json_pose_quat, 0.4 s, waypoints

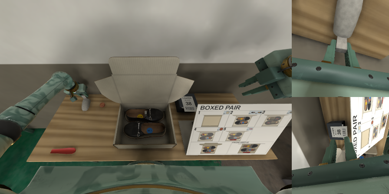R 354 -340 1128, 33 -4 -94, -94 -11 -33, 20. L 557 435 827, 25 3 -97, -13 99 0, 22. Base. Head 0 53. Camera 136 0 1376, 60 0 -80, 0 -100 0
{"right": {"position": [0.354, -0.340, 1.128], "rotation": [0.096, -0.733, 0.659, -0.141], "gripper": 0.020}, "left": {"position": [0.557, 0.435, 0.827], "rotation": [0.128, -0.067, 0.990, 0.007], "gripper": 0.022}, "base": [0.000, 0.000, 0.000], "head": [0.000, 0.931]}

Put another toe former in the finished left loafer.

{"right": {"position": [0.355, -0.340, 1.128]}, "left": {"position": [0.555, 0.435, 0.839], "rotation": [0.129, -0.066, 0.989, 0.007], "gripper": 0.019}}
